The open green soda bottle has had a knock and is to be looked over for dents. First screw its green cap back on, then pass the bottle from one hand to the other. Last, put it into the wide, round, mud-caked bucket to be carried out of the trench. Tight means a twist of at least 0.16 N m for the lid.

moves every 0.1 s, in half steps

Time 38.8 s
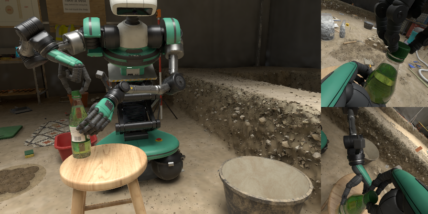C513 R425527438500600500599500516022t515530623i524567625m505568624r490540559l479539554e361496500 L428557438423557471465500593053t515486624i520419625m504419625r488424622l473422609e516537536

R500498502500508500500
R500500502500540500500
R501502504500572500500r499501499l500501499
R501500504500588498500
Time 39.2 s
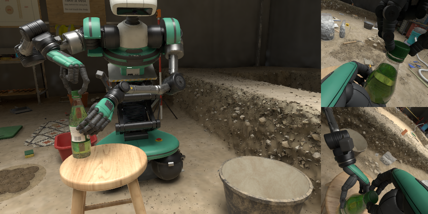C513 R425527438499600500598501480022t515530623i524567625m505568624r490541557l478541552e356495505 L428557438423557471465500594053t516486624i520419625m504419625r488424622l473422609e516537536

R501500504500590498500
R501502504500588498500r500502499l500501499
R503502505500588498500
R503502503500588498500
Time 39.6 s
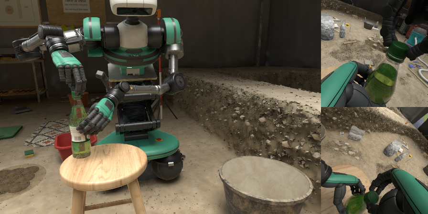C513 R425527439500600500565500424022t515530623i525567625m505568624r490543556l478542551e348490513 L428557438424557471465500593053t516486624i520419625m504419625r488424622l473422609e516537536

R503502503502588500500 Lt501465491m501511497r500504499
R504504501502590500500
R504504501502590500500
R502502500502590500500
